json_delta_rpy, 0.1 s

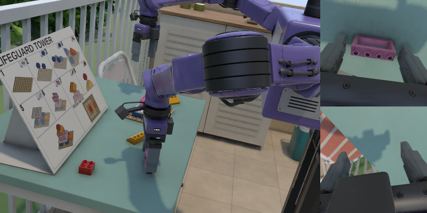R 560 -231 157, 0 0 -100, 39 92 0, 86. L 379 238 31, -1 0 -100, 37 -93 0, 86. Base. Camera 221 988 515, 18 -90 -40, -96 -26 14

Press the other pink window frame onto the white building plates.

{"left": {"grip": 0.49}}
